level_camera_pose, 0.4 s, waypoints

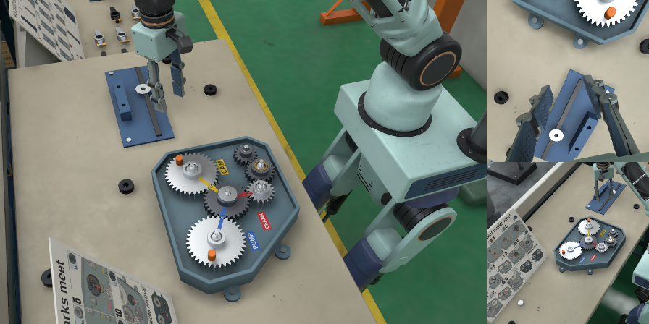R -114 702 793, 7 100 -4, -52 1 -85, 52. Base. Camera 828, 5 75 65, 100 -7 0
R472676448507600496448501415052 B500500500

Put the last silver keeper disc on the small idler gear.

R453679478508599493435500424052
